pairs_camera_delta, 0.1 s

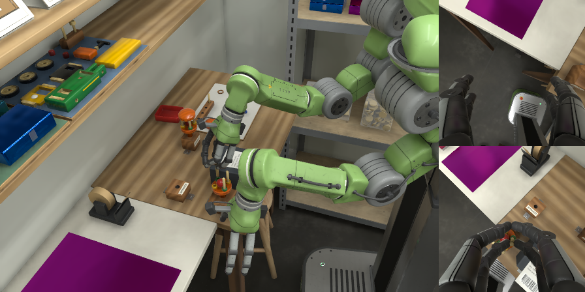R -20 45 1156, -33 81 48, -39 -58 71, 0, tips 18 -7 146, 18 7 146, -18 10 147, -18 -10 148. L 34 233 982, -19 75 64, -8 -66 75, 126, tips 18 74 147, 18 -74 147, -18 -74 147, -18 74 147. Base. Camera 979, -7 -74 -66

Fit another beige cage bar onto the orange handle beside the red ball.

R: position x=+0 y=+4 z=+3 grip=+1 thumb thumb_x=+0 thumb_y=+2 thumb_z=-1 index index_x=+0 index_y=-3 index_z=-1 middle middle_x=+0 middle_y=-8 middle_z=-3 ring ring_x=+0 ring_y=+8 ring_z=-3 | L: position x=+0 y=+0 z=+0 | base forward=+0 left=+0 turn_left=+0.0
